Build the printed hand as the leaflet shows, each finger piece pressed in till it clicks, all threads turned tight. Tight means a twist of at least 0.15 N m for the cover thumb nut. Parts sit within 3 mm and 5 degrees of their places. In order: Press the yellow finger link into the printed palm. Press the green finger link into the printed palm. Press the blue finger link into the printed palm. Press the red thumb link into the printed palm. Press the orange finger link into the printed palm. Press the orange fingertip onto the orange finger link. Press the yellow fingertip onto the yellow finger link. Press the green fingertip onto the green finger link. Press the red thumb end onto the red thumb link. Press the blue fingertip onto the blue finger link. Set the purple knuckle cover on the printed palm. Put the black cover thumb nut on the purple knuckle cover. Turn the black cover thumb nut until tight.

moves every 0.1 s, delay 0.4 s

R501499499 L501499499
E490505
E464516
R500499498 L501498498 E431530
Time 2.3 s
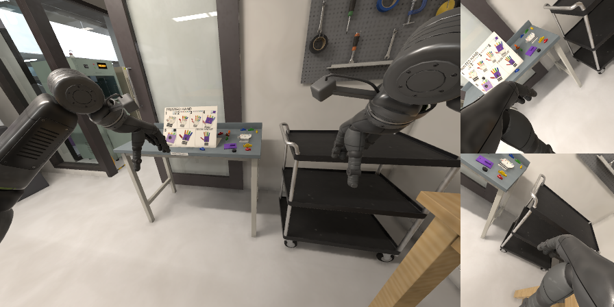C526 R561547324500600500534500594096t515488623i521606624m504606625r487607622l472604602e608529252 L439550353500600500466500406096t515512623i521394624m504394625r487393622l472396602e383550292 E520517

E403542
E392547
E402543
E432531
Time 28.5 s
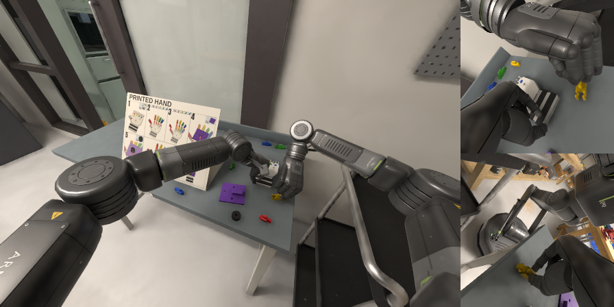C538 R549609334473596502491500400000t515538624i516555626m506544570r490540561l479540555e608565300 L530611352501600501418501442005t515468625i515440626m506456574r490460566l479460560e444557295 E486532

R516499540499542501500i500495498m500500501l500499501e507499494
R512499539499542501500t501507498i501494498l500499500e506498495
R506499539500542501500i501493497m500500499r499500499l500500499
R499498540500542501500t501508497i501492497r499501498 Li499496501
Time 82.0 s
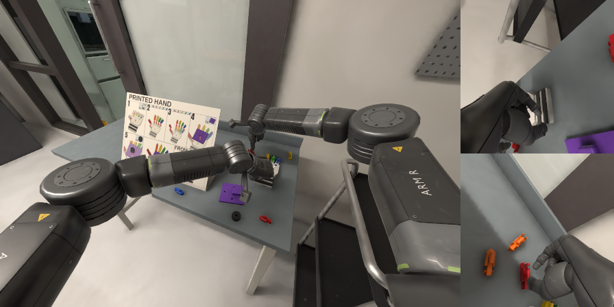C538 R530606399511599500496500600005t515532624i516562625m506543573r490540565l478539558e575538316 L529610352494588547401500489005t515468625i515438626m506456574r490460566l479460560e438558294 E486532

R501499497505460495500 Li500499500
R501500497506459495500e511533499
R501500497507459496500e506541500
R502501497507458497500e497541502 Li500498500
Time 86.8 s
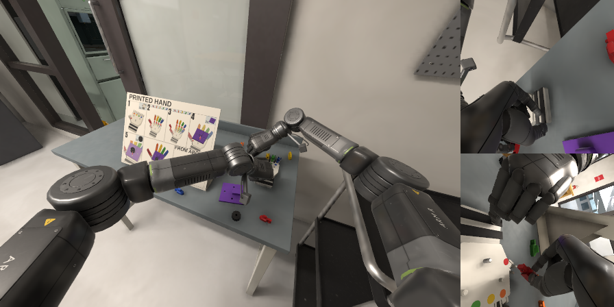C538 R528605381473590535412493452000t515538624i516556625m507544567r490542559l478540554e594566310 L530611352495587548401501489006t515468625i515438625m506456574r490460566l479460560e438563294 E486532

R500503498
R501504497
R501505497
R501504497 Li500500501
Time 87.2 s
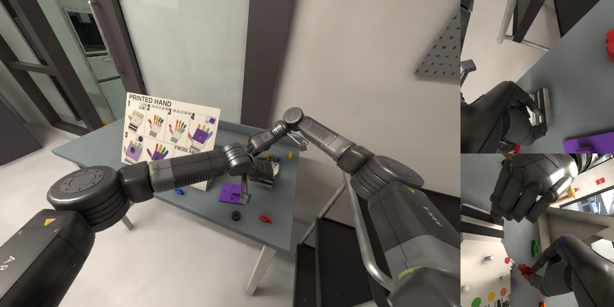C538 R528605381473591533414493449000t515538624i516556625m507544568r490541560l478540554e591566311 L530611352495587548401501489006t515468625i515438625m506456574r490460566l479460560e438563294 E486532

R500504497
R500505498
R500506499
hold
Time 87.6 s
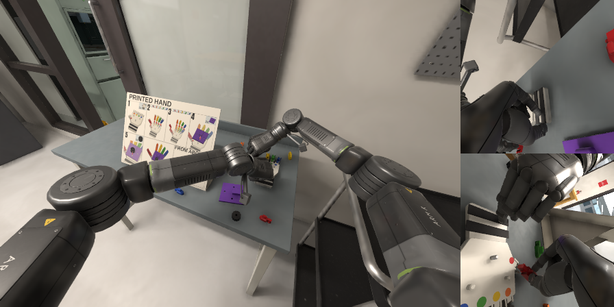C538 R528607380473591532415493448000t515538624i516556625m507544568r490541560l478540554e591567311 L530611352495587548401501489006t515468625i515438625m506456574r490460566l479460560e438563294 E486532

Li500499500
hold
hold
R499502499 Li500499500
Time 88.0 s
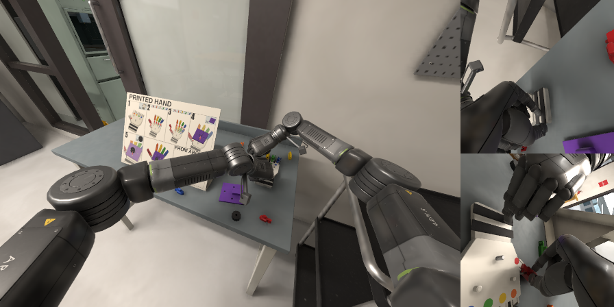C538 R529610380473591532415493448000t515538624i516556625m507544568r490541560l478540554e592568311 L530611352495587548401501489005t515468625i515439626m506456574r490460566l479460560e438563294 E486532

R499506499
R499511499
R500518499
R500518499t502504499i501495499
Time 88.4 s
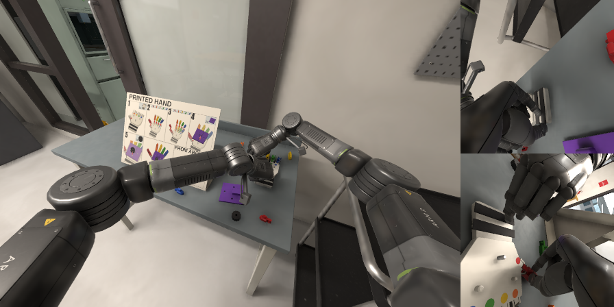C538 R529610380473591532415493448000t515538624i516556625m507544568r490541560l478540554e592568311 L530611352495587548401501489005t515468625i515438626m506456574r490460566l479460560e438563294 E486532

R500516500t502505499i501494498m500500499r500500499l501501499
R499508500t502506499i501493498m500500498
R499500500t502507498i501492497m500500497r500501498l500501498
R499495500m500500497r500501498
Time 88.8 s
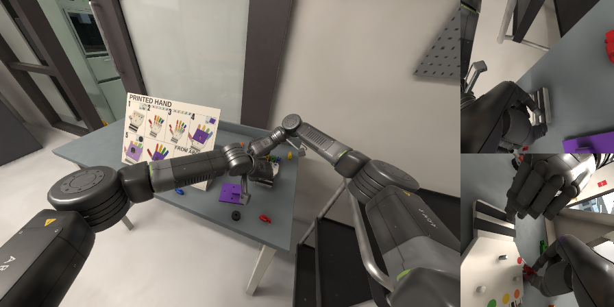C538 R529612381472590533415493448000t514539624i516555625m507544568r490541560l478540554e592569312 L529611353495587548401500489006t515468625i515438626m506456574r490460566l479460560e438563295 E486532

R499491499l500501498e501493501
R499491498t501506498i501493498r499501498 Li500499500
Ri501493498
Rt500507497i501492497m500501499
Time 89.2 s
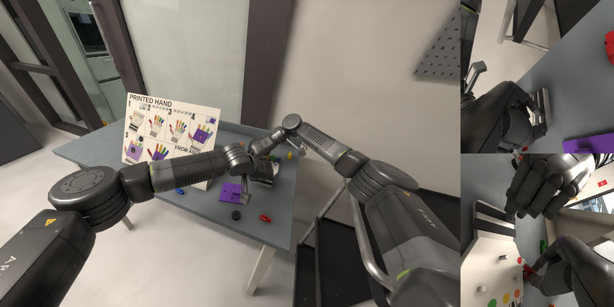C538 R529611381473591532415493448000t514539624i516555625m507544566r490542559l479541553e591569312 L530611352495587548401501489005t515468625i515439625m506456574r490460566l479460560e438563295 E486532

Rt501508498
hold
Li500498501
Re500493501
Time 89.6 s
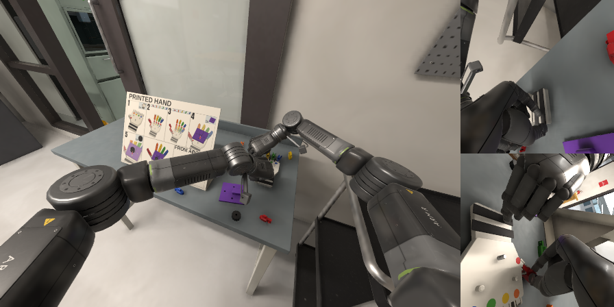C538 R529609380474591532415493448000t515538624i516555625m507544564r490543556l478542551e592567311 L530610352495588548401501489005t515468625i515439625m506456574r490460566l479460560e438562294 E486532

R499498499e501486501
Re501484501
Re500484501
Re499484502
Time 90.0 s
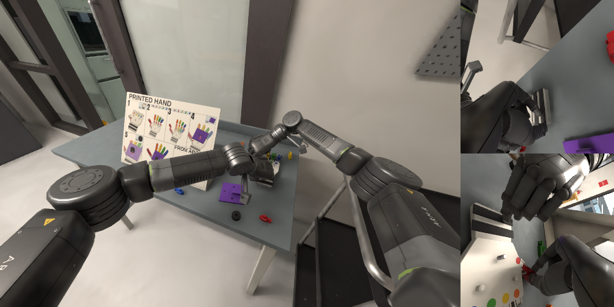C538 R529609380473591532415493448000t515539624i516555625m507545563r490543556l478542551e592567311 L530610352495588548401501489005t515468625i515439625m506456574r490460566l479460560e438562294 E486532

Re499484501
Re498484502
Re497485502 Li500497501
Rt500507497m500500499e497488501
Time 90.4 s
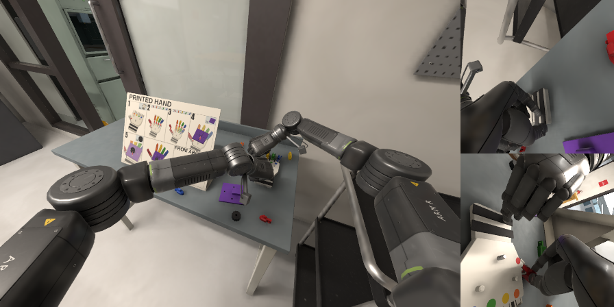C538 R529609380474591532415493448000t515539624i516555625m507545563r490543556l478542551e592561311 L530611352495588548401501489005t515468625i515439625m506456574r490460566l479460560e438563294 E486532

hold
hold
hold
hold
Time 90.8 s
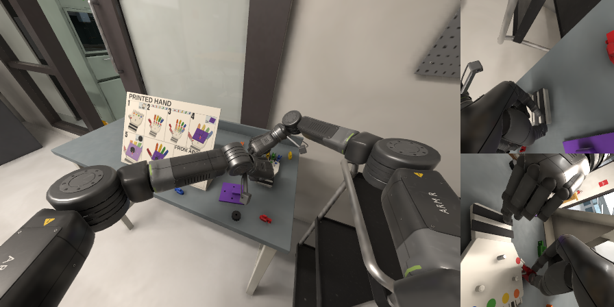C538 R529609380474591532415493448000t515539624i516555625m507545563r490543556l478542551e592554312 L530610352495587548401501489005t515468625i515439625m506456574r490460566l479460560e438562294 E486532

hold
R500501499t500504499i501495499
R500503499t500501500i500499500
R500503499t500499500i500501500
R499498499t500499500i500502500 Li500497501
R498489501500502500500t500498500i500502500e500502500
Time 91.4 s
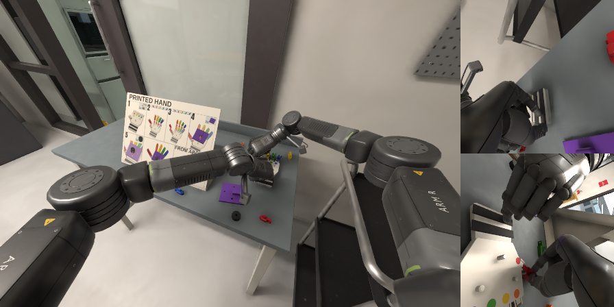C538 R529609380473591532415493448000t514538624i516555625m507545562r490543556l478542551e592553312 L530611352495588548401501489005t515468625i515439625m506456574r490460566l479460560e438563294 E486532

R496482507501505500500t500498500i499503500e499502501
R492485521501514499500t500497500i499504500m500500502r500499502l500499501e492501504 Li500497500
R487491534501525498500t501497500m500497504r500498504l500500503
R483495540502532497500m500499505r500499503l500499504
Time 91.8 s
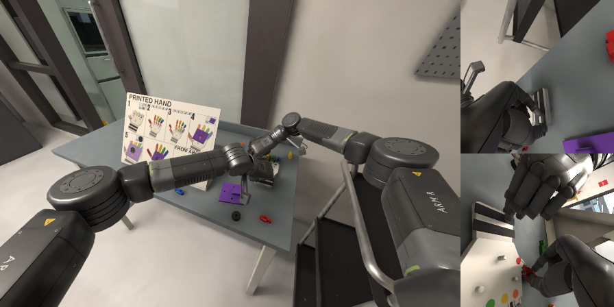C538 R529610380473591532415493448000t514536624i516556625m507545562r490543556l478542551e592553312 L530611352495588548401501489005t515468625i515438626m506456574r490460566l479460560e438563294 E486532

R482498543502536497500i500501500m499499508r500499507
R481499543502535497500i500501500l501498504e466488512 Li500498501
R483501541502531497500m500500505e458490512
R487504531502522498500r500500502l501499503
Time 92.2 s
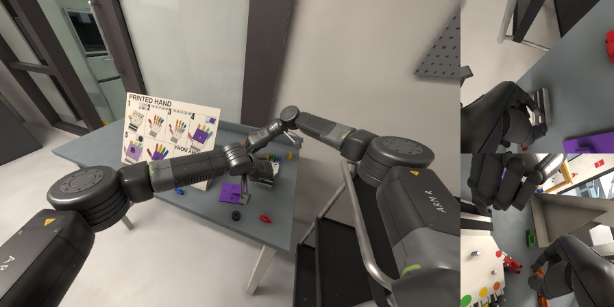C538 R526605389481591537406495466004t514534624i516560625m507544564r490542558l478541553e589553314 L530611352495587548401501489006t515468625i515438625m506456574r490460566l479460560e438563294 E486532

R493510518502513499500m500500502
R498513508
R499510502l500500501 Li500499501
R499507499
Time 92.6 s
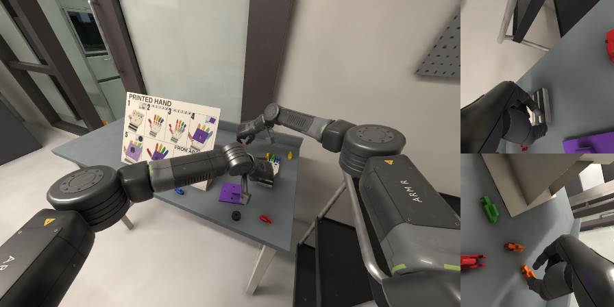C538 R520605407506591542401499514005t515533624i516562626m506543572r490540565l478539557e575549318 L530611352495587548401501489006t515468625i515438625m506456574r490460566l479460560e438563294 E486532

R499504498 Li500499500
hold
hold
hold
